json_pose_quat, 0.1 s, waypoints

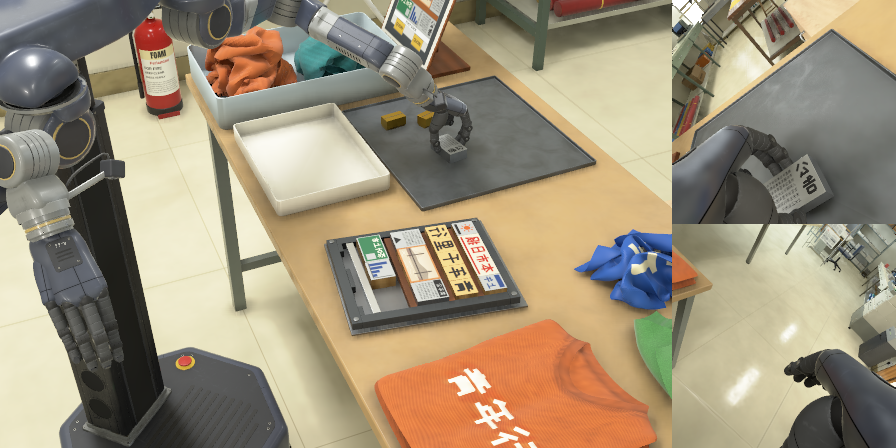R 302 -439 266, 0 0 -100, 82 -57 0, 96, tips 15 -12 123, 21 106 124, 4 106 125, -13 107 122, -28 104 102. L 471 520 29, 0 0 -100, -60 -80 0, 41, tips 15 -19 124, 24 -75 125, 7 -75 125, -10 -40 60, -21 -40 54. Base. Camera 962 -1084 1063, -35 72 -60, 91 41 -4
{"right": {"position": [0.302, -0.439, 0.266], "rotation": [0.001, -0.887, -0.463, -0.001], "gripper": 0.096, "thumb": [0.015, -0.012, 0.123], "index": [0.021, 0.106, 0.124], "middle": [0.004, 0.106, 0.125], "ring": [-0.013, 0.107, 0.122], "little": [-0.028, 0.104, 0.102]}, "left": {"position": [0.471, 0.520, 0.029], "rotation": [0.002, -0.948, 0.318, 0.000], "gripper": 0.041, "thumb": [0.015, -0.019, 0.124], "index": [0.024, -0.075, 0.125], "middle": [0.007, -0.075, 0.125], "ring": [-0.010, -0.040, 0.060], "little": [-0.021, -0.040, 0.054]}, "base": [0.000, 0.000, 0.000]}

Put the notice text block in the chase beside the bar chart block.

{"right": {"rotation": [0.000, -0.885, -0.465, -0.001]}, "left": {"position": [0.476, 0.511, 0.069], "gripper": 0.026, "thumb": [0.016, -0.030, 0.122], "index": [0.024, -0.068, 0.125], "middle": [0.007, -0.068, 0.123], "ring": [-0.010, -0.041, 0.058], "little": [-0.021, -0.041, 0.052]}}
